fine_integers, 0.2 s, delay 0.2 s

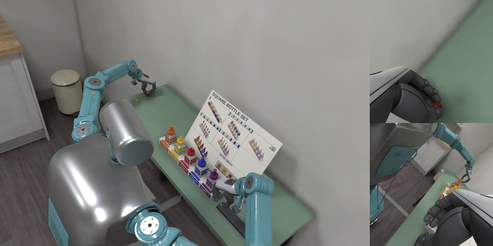R 390 -241 151, 0 1 -100, -3 100 1, 21, tips 15 29 124, 24 65 125, 7 65 126. L 596 603 22, 0 0 -100, -99 17 0, 7, tips 15 -34 124, 24 -57 126, 6 -57 126. Base. Camera -148 -657 1092, 47 58 -66, 81 -59 6
39031,-24133,15112,-468,31411,85,2149,1506,2874,12391,2360,6513,12539,652,6534,12568,59599,60343,2182,20231,-24033,-13,749,1514,-3422,12447,2400,-5651,12550,637,-5691,12562,0,0,0

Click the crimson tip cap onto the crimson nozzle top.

39019,-24142,15119,-468,31410,86,2162,1517,2935,12394,2362,6507,12541,649,6528,12571,58898,57159,6815,20229,-24037,-6,0,1612,-4583,12029,2274,-5105,12333,637,-5191,12262,-1,1,1
